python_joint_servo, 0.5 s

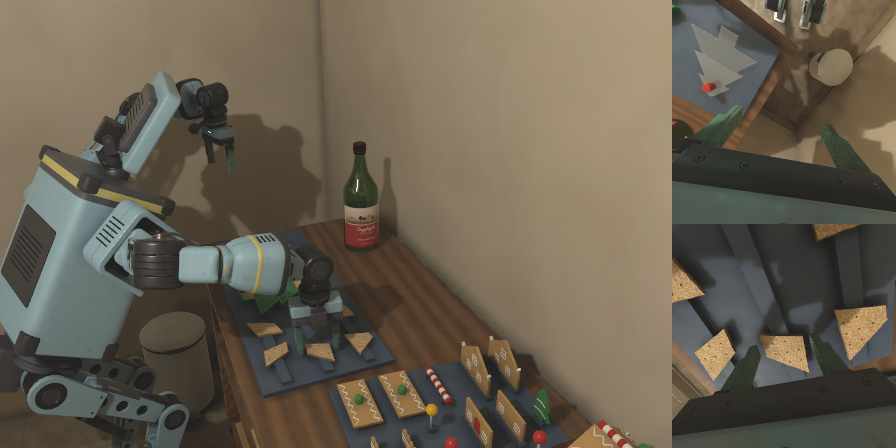R joints 72 119 -55 100 -70 75 -76, 286 -659 36, 0 -1 -100, 88 -47 0, 69. L joints 157 13 -90 82 -58 101 -107, 467 20 245, 0 0 -100, 0 100 0, 110. Torso joints 320. Base. Camera -364 -1526 855, 57 69 -43, 76 -65 -3
right.servo_j([1.251, 2.079, -0.958, 1.743, -1.220, 1.309, -1.334])
right.gripper.move(0.069)
left.servo_j([2.737, 0.225, -1.575, 1.436, -1.008, 1.765, -1.874])
left.gripper.move(0.110)
torso.move(0.320)
base.move(0.000, 0.000, 0.000)

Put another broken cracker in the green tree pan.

right.servo_j([1.254, 2.084, -0.945, 1.743, -1.217, 1.325, -1.330])
right.gripper.move(0.051)
left.servo_j([2.738, 0.225, -1.574, 1.436, -1.008, 1.766, -1.874])
